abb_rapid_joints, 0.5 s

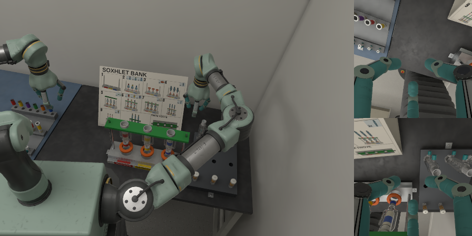R joints 111 55 -109 78 -113 109 -64, 536 -427 227, 0 1 -100, -65 -76 -1, 46, tips 0 -31 147, 26 15 147, -26 15 147. L joints 112 34 -100 99 -107 109 -22, 496 158 270, 0 0 -100, 64 -77 0, 44, tips 0 30 147, 26 -15 147, -26 -15 147. Torso joints 342. Base. Camera -226 -254 1008, 67 -9 -74, -2 -99 10
T_ROB_R: MoveAbsJ [110.6,55.2,-109.3,78.3,-113.3,109.2,-63.6], vmax, fine, tool0;
T_ROB_R: g_MoveTo 45.5;
T_ROB_R: Set_thumb [0.0,-31.2,146.7];
T_ROB_R: Set_index [26.5,15.2,146.8];
T_ROB_R: Set_middle [-26.4,15.4,146.8];
T_ROB_L: MoveAbsJ [111.6,33.8,-99.7,98.5,-107.1,108.8,-22.0], vmax, fine, tool0;
T_ROB_L: g_MoveTo 43.7;
T_ROB_L: Set_thumb [0.0,29.9,146.6];
T_ROB_L: Set_index [26.1,-14.7,146.6];
T_ROB_L: Set_middle [-25.7,-14.7,146.6];
Set_torso [342.0];
Set_base [0.0,0.0,0.0];

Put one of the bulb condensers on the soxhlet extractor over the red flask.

T_ROB_R: MoveAbsJ [106.4,58.9,-110.1,73.7,-113.2,104.4,-69.5], vmax, fine, tool0;
T_ROB_R: g_MoveTo 46.0;
T_ROB_R: Set_thumb [0.0,-30.4,146.7];
T_ROB_R: Set_index [26.8,15.3,146.9];
T_ROB_R: Set_middle [-26.5,15.5,146.9];
T_ROB_L: g_MoveTo 44.3;
T_ROB_L: Set_thumb [0.0,30.0,146.6];
T_ROB_L: Set_index [25.9,-14.8,146.7];
T_ROB_L: Set_middle [-25.9,-15.0,146.8];
Set_base [-0.1,0.1,0.0];
